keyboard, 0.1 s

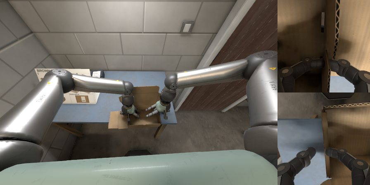R 157 623 301, -1 100 1, -100 0 -6, 17, tips 0 -24 145, 23 100 132, 0 11 141, -23 101 131. L -81 690 315, -6 100 0, -100 -6 -3, 0, tips 0 11 129, 23 -84 142, 0 -5 130, -23 -84 142. Base. Head -3 52. Camera 708, 0 79 62, 100 0 0

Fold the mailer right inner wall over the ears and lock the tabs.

R> z33 middle 0 2 0 L> r1
